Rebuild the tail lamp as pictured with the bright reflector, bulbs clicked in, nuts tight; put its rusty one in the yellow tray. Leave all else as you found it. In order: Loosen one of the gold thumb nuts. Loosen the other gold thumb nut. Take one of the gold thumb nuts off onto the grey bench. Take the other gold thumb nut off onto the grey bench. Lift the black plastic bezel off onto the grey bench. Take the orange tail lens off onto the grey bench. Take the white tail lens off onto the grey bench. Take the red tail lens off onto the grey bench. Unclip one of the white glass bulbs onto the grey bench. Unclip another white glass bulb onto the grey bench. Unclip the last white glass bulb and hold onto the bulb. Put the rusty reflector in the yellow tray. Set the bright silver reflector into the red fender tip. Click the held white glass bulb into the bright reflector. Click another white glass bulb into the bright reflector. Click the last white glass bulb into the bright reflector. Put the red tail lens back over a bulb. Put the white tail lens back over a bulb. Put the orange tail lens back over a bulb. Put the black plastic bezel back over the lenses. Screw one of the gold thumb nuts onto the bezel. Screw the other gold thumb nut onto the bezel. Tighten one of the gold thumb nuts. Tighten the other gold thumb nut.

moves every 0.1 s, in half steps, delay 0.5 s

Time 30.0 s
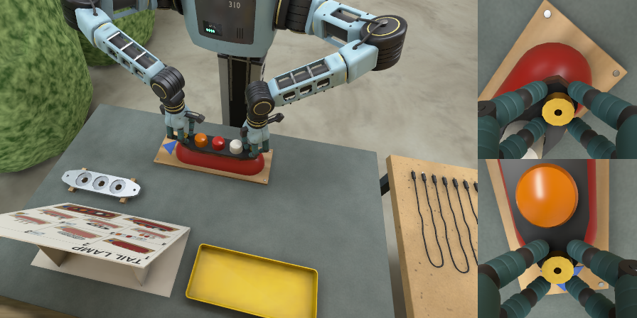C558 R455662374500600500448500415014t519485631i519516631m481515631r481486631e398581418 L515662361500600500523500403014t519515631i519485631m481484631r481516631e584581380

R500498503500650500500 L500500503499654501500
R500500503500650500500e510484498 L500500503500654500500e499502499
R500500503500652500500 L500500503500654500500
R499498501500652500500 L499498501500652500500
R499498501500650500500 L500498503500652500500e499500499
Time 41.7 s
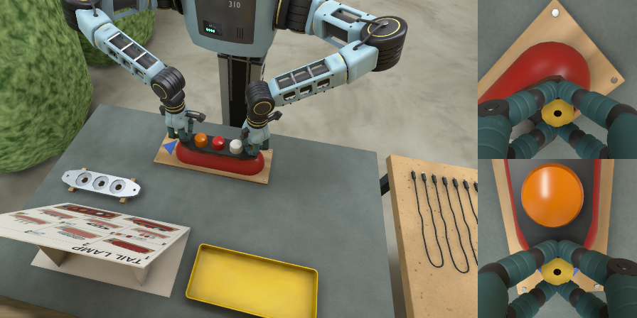C558 R456662374500600500496500400000t519495630i519506630m481505630r481494631e398583418 L515662361500600500571500429000t519506630i519495630m481494631r481505630e584581380

Rt500506497i500489494m500490495r500511494 Lt499493497i500510495m500511494r500490495
Lt499495498i500508497m500509496r500492497
Rt500504498i500491496m500492496r500509495
R499492501500512500500 L501492501500508500500
R496478499500532500500 L504478498500522500500i500508496
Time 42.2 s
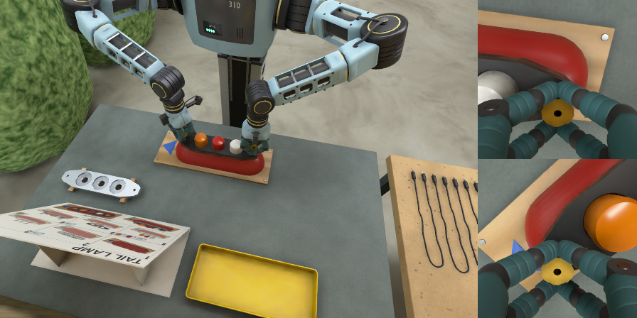C558 R455661374500600500566500425000t519495630i519506630m481505630r481494631e397583418 L515661361500600500600500494000t519506630i519495630m481494631r481505630e584580380

R485474492500562500500r500510496 L517474491500542500500
R475480483500594500500 L537482480500564500500
R465494476500616500500t499506498i500490495m500491496r500511495 L562504464500580500500t500494497i500509495m500510495r500491495
R459506471500628500500t499507497i500488494m500489495r500513494e497496503 L583528451500588500500t500493497i500510495m500512494r500489495
R457514469500632500500t500508497i500487494m500488494r500514493 L593546442499592499500t500492496i500512494m500513493r500488494
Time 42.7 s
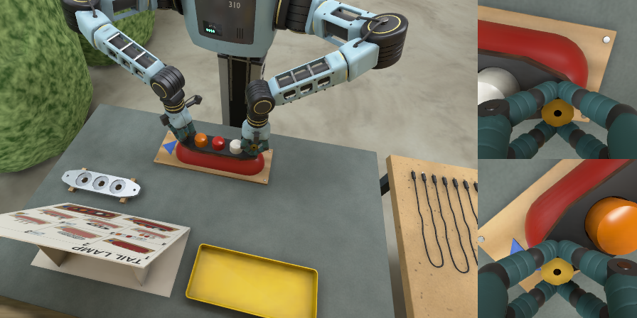C558 R455661374500600500564500423000t519495630i519507630m481505630r481493630e397583418 L515661361500600500600500493000t519507630i519494631m481494631r481506630e585579381

R460518469497634500500 L598558440499592499500m500514493
R460522472499634501500 L599564441499592499500r500488494
R460524472499634501500 L599568441499592499500
R460524472500632500500e504508496 L596568444499592499500
R460524472497632500500e505506494 L591566445499592499500
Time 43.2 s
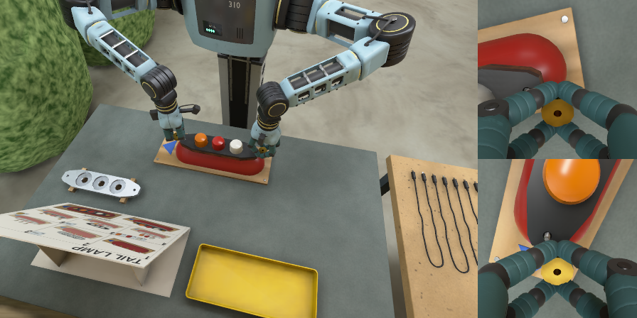C558 R449659369500600501497501400000t519495630i519507630m481505630r481494631e396581419 L526661354499600500584501446000t519506630i519494630m481494631r481505630e593583386

R460524472499634501500e507510493 L577558454499592499500
R460526472499634501500e508508494 L559546465496592499500
R460526472499634501500 L537534480496576499500
R462528474497634500500 L519524491497548500500
R463528475497634500500 L507514498e497512494
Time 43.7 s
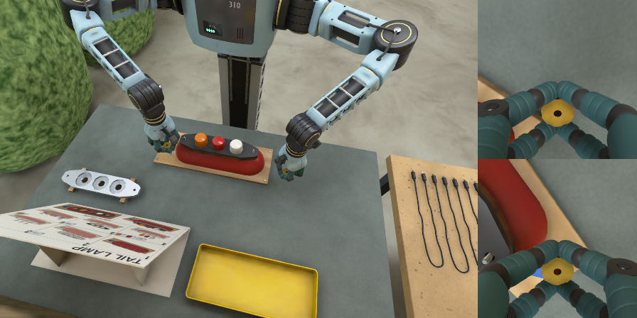C558 R441664362500600501415501447000t519495630i519507631m481505630r481494631e396583419 L546675341499600501532501405000t519506630i519495630m481494631r481505630e598590389

R465534476500634500500 L500508500499506499500e498508496
R469538480500634500500 Le498506496
R474544484499632501500
R481546488499632501500
R487546491499632501500
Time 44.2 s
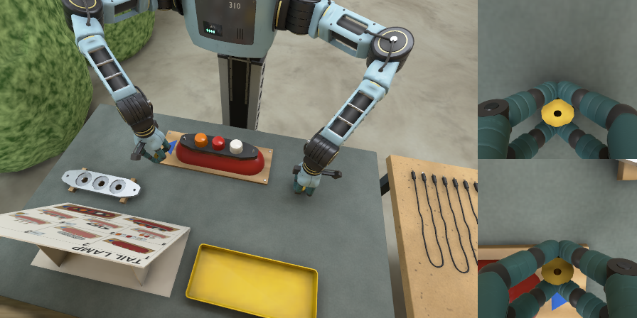C558 R433670356500600500408500540000t519495630i519507631m481505630r481494631e398586417 L556684335500600500480500402000t519506630i519495630m481494631r481505630e598593389

R493540496500610500500
R496532499497568500500
R499520501
R500510503499510501500
R500502503500502500500t499505498i500491496m500492497r500510496
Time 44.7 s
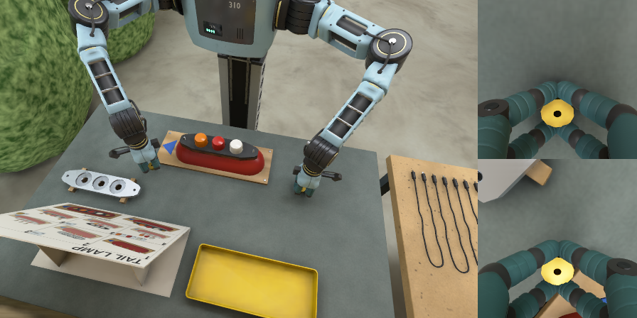C558 R428679351500600500481500598000t519495630i519507631m481505630r481494631e401590415 L556684335500600500478500402000t519506630i519495630m481494631r481505630e598593389

hold
Ri500490495m500491496r500510495
hold
Ri500503500m500490496r500497500
Rm500490496
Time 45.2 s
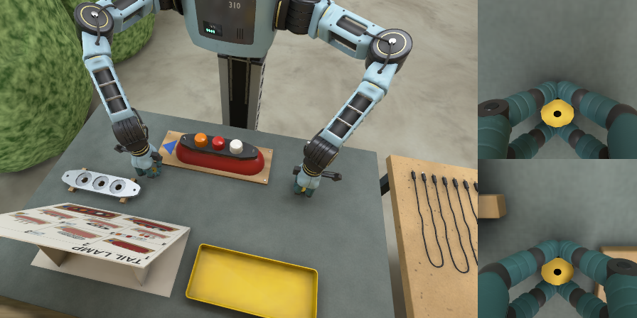C558 R427684351500600500521500598000t519495630i519507631m481505630r481494631e402592414 L556684335500600500478500402000t519506630i519495630m481494631r481505630e598593389

hold
Ri500502499m500493496r500498499
R499500501i500502500m500495498r500498500
Rt500502499i500502500m500497498r500498500
Ri500503500m500498499r500498500
Rt500501500m501499499r500498500
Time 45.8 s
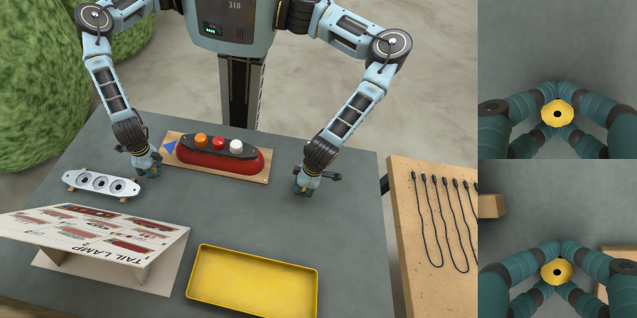C558 R427684351500600500521500598000t519497630i519510631m481503629r481489632e402592414 L556684335500600500479500402000t519506630i519495630m481494631r481505630e598593389

Rt499500500i500503499r500498499
hold
hold
hold
hold
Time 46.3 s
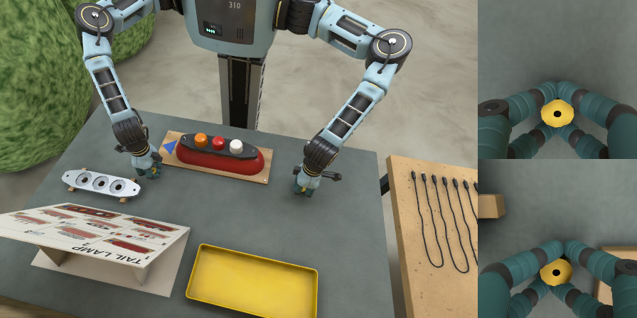C558 R427684351500600500521500598000t519498629i519514631m481501629r481486632e402593414 L556684335500600500479500402000t519506630i519495630m481494631r481505630e598593389

Lt499493498i500497500r500503500
hold
hold
Li500498500m500510495r500502500
Li500498500m501507496r500502500
Lt499497499i500498500m501500500
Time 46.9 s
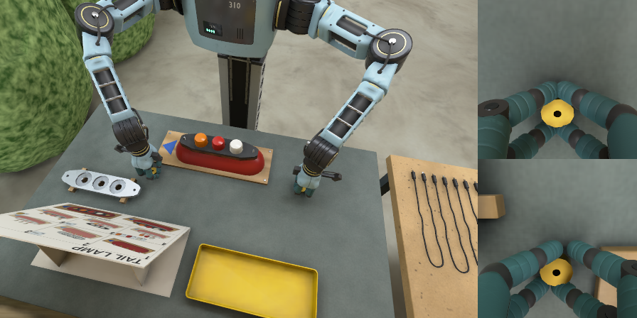C558 R427684351500600500521500598003t519497629i519516630m481502629r481485631e402593414 L556684335500600500479500402000t519506630i519494630m481494631r481505630e598593389

Lt499498499i500498500m501499501r500502500
Lt499500499i500498499m501498501r500502499
Li500497500m501498501
hold
hold
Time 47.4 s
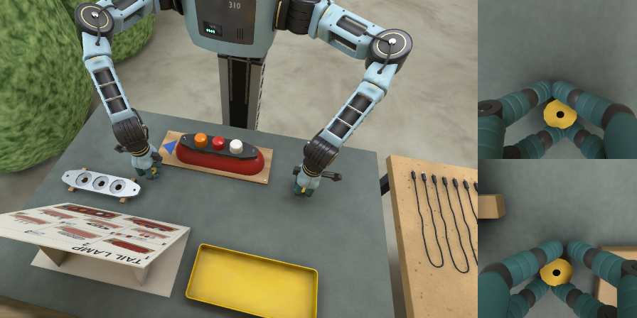C558 R427684351500600500521500598003t519497629i519516630m481502629r481485631e402592414 L556684335500600500479500402000t519502629i519488631m481502627r481511631e598593389

hold
Ri500503501m500499500r500498500 L499496504i500498500r500502500
R497498503t500501500i500499500m500499500r500501500 Lt500500501i500501500r500499500
Rt500498500i500502500m500502500r500498500 L500496503t500502500i500498500m500498500r500502500
R499494504t500495500i500504500m500504500r500496500 L499494501t500505500i500496500m500496500r500504500
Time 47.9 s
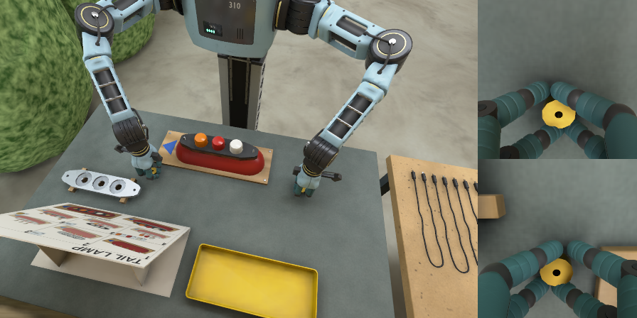C558 R427684351500600500521500598003t519497629i519516630m481502629r481485631e402592414 L556684335500600500479500402000t519502628i519486630m481499629r481514630e598593389

R499478504t500484500i500511500m500516500r500489500 L497476503t499515500i500489500m500483501r500511500
R501458511t499473500i500516500m500527500r500485500 L490454508t499532501i500478501m500467501r500522501
R503432530t499474500i500511501m500527500r500490500e477448520 L471426517t499547499i500468501m500451498r500532501
R507412555500502500500t499487501i500504501m500515501r500496500e463430534 L446406527t500533500i500475500m500465500r500526501
R508408583t500499501i500498500m500504501 L420404538t500515500i500487499m500482500r500514500
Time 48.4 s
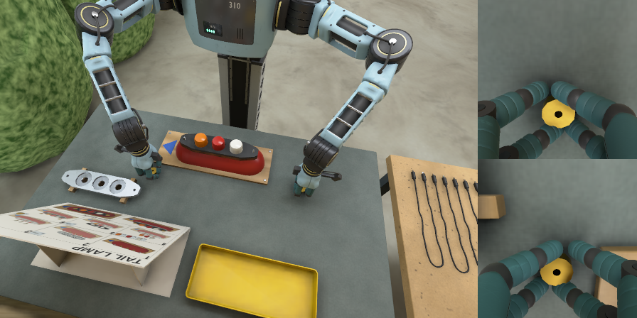C558 R427684351500600500521500598004t519496630i519517630m481503629r481484631e402592414 L556684335500600500479500402002t519503629i519485630m481498629r481515630e598593389

R511414604e438440568 L402412549t500500501m500497501r500504499
R511420616501500499500i500498500e437454575 L389426553
R511424616 L381438557
R510436599 L375448560501500501500
R509452576 L373456563
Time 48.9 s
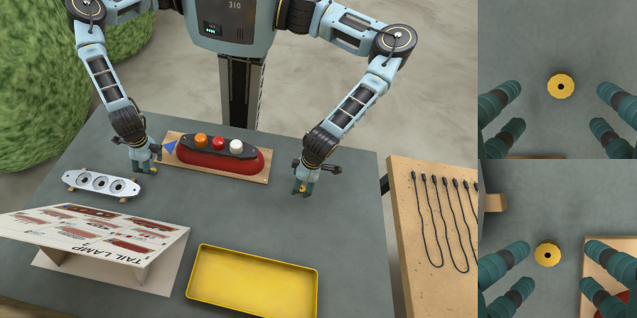C558 R428672356500600499521501598045t518468630i519530631m481530630r481471631e396581420 L551672337500600499479499402077t519548630i519455632m481454630r481545632e599589391

R506472546 L371462561e421470453
L370468563
L368478562
L367490563
L374512561
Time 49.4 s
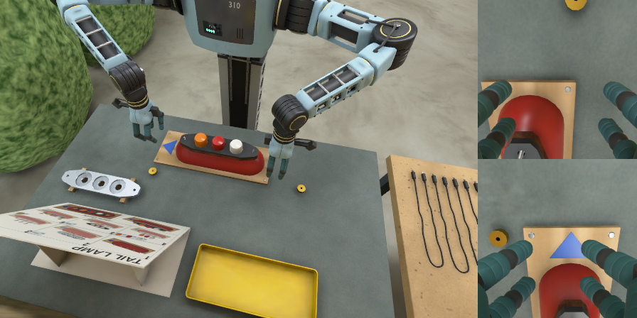C558 R430657378500600498522502598040t519472631i519528631m481528631r481472631e384572435 L527658348501600499479499402076t519546631i519454631m481454631r481546631e591584384

L387532556
R500498503 L416554542
L445568528e436526485
L472564515
L489552509
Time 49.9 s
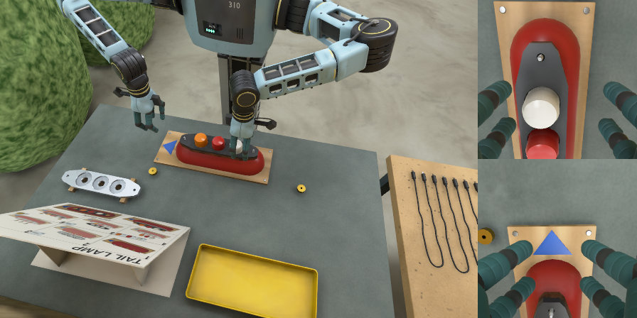C558 R431654382500600500521500598040t519472631i519528631m481528631r481472631e384571436 L500653360501600499479500402076t519546631i519454631m481454631r481546631e570580374

L497530503
hold
L501504501
hold
hold
